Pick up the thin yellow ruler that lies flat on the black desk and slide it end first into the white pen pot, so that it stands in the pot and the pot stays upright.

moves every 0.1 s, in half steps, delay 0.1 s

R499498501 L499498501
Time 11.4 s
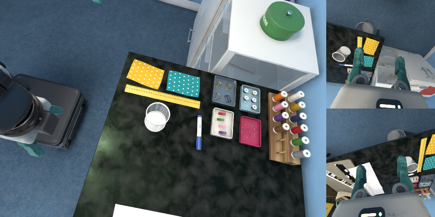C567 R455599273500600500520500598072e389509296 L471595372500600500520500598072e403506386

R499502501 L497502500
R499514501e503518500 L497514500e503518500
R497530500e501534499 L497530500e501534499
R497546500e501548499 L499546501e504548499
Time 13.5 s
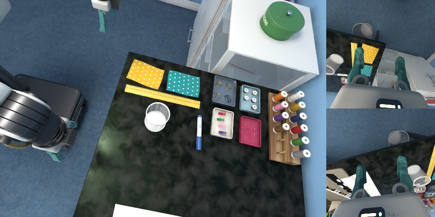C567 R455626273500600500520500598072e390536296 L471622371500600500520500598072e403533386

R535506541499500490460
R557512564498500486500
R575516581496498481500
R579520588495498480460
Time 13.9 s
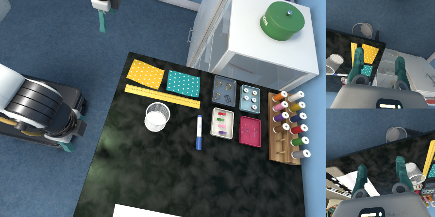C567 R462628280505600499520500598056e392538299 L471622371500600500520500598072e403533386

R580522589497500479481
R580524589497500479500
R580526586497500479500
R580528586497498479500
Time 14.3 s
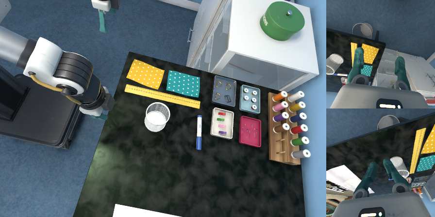C567 R478632297518598496520500598013e399545306 L471622372500600500520500598072e403533386

R579534585497498479500
R577540586495498477500
R573548582497500476500
R572558578498500477500
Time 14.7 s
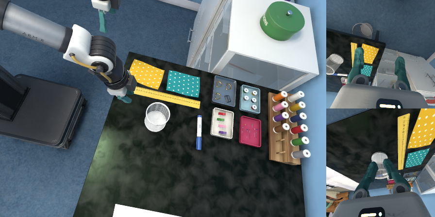C567 R496641316532594493519501598013e408561317 L471622372500600500520500598072e403532386

R564568569497498479500
R552580556497498479500
R538582541497498479500
R522570523
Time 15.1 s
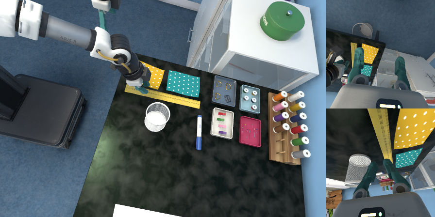C567 R507653328543590492518500598013e412577322 L471622372500600500520500598072e403532386

R510548510499500490500
R501524501
R499508499
hold
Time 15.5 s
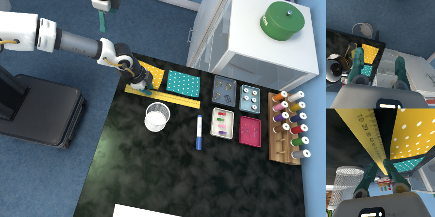C567 R510664331549587491518500598013e413590324 L471622372500600500520500598072e403532386

hold
hold
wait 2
R494494497
R493494498
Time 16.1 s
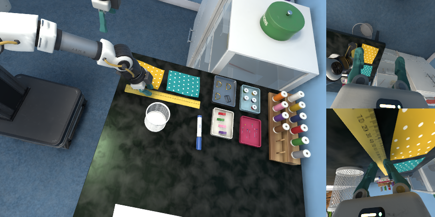C567 R510664331549587491518500598013e413589324 L471622372500600500520500598072e403533386

hold
R496498498
hold
hold
R496508498
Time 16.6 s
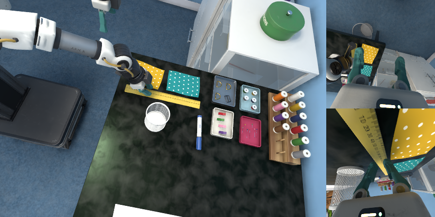C567 R510664331549587491518500598013e413588324 L471622372500600500520500598072e403533386

R496516498
R496520498
R494516500
R482510501501500504500
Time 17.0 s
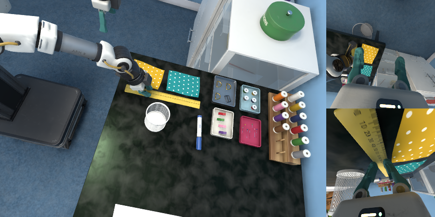C567 R510667331549587491518500598013e413591324 L471622372500600500520500598072e403532386

R463506504504500513500
R438506506503500524500
R416506510506500533500
R403506513507500537500
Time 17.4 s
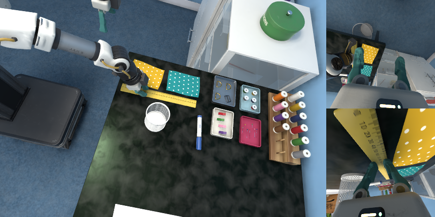C567 R504667331543590492518500598013e412585324 L471622372500600500520500598072e403533386

R403506513507500537500
R423506508505500531500
R447504505503500521500
R472496502
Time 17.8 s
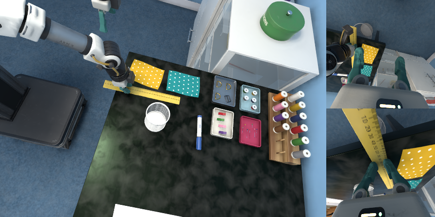C567 R486668334521598496518500598013e411573324 L471622372500600500520500598072e403533386

R487490501500500506533
R506488497
R521492494
R537496493
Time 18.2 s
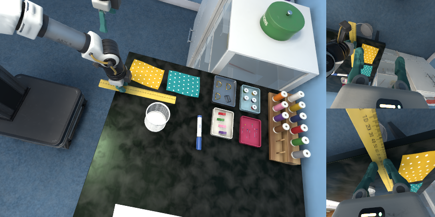C567 R486666334517598496518500598021e411574324 L471622372500600500520500598072e403533386

R544496492
R531498493
R513498496
R501498499
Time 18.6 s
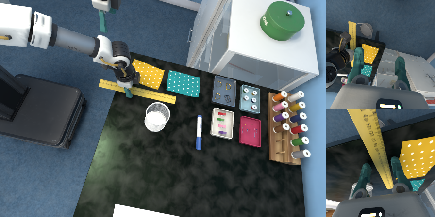C567 R493666333516599496518501598046e413583322 L471622372500600500520500598072e403532386

R499496499
hold
hold
R497504500
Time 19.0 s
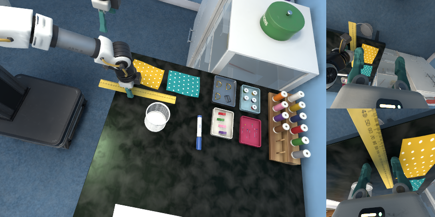C567 R493666333517599496518500598046e413583322 L471622372500600500520500598072e403533386

R497512500
R497514500
R496512498
R496508498
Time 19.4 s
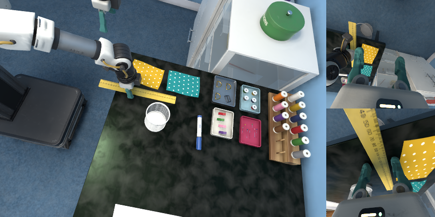C567 R493668333517598497518500598046e413585322 L471622372500600500520500598072e403532386

hold
R496508498500500500490
R496508498500500500490
R496508498501500501490
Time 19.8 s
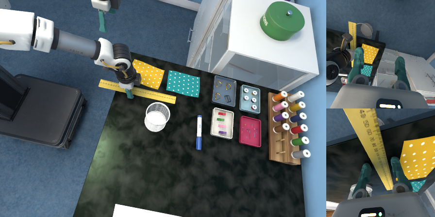C567 R493668333518598497518500598046e413585322 L471622372500600500520500598072e403533386

hold
hold
R497508500500500500484
R497508500
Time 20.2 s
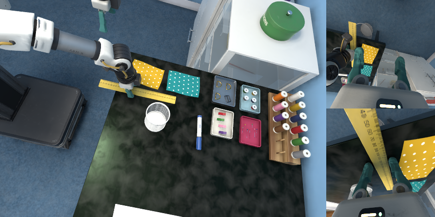C567 R493668333517598497518500598031e413586322 L471622372500600500520500598072e403533386

R497508500500500500492
hold
hold
R497508500500500500504
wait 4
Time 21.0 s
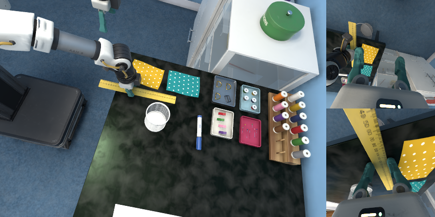C567 R493668333517598497518500598029e413586322 L471622372500600500520500598072e403533386

hold
hold
hold
R499494499
R500474497
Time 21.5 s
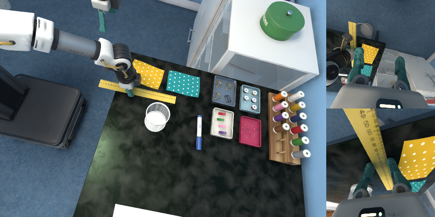C567 R493668333517599497518500598029e413586322 L471622372500600500520500598072e403533386

R506438492497500491500
R510410485496502481500
R521394478495502474500
R529392470495500472500 L497498500
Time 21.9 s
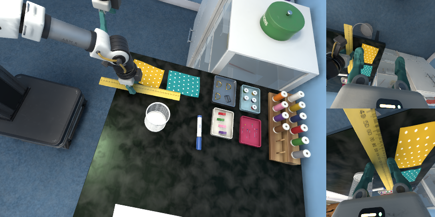C567 R496653330527596495519500598030e411570322 L471622372500600500520500598072e403532386

R540396463494500470500
R546400455494500467500
R551406450493502463500
R556412445492502461500
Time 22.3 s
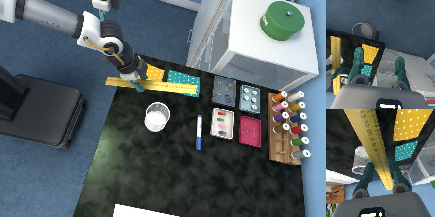C567 R505633322548587491519500598030e407559320 L471622372500600500520500598072e403533386

R559422446492500461500
R560428444493500460500
R560438444492500459500
R557446444492500459500
